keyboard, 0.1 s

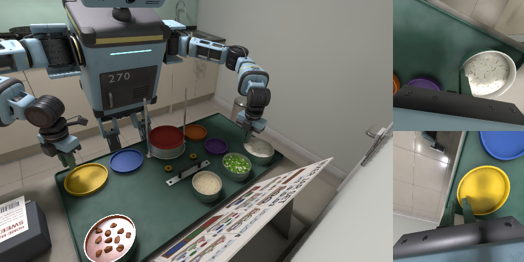R -384 519 462, 1 100 0, 93 -1 -36, 18. L 263 525 669, 1 100 0, 74 -1 -67, 2. Base. Camera 572, 5 59 80, 100 -9 0

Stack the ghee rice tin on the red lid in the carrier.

L> r17 x2
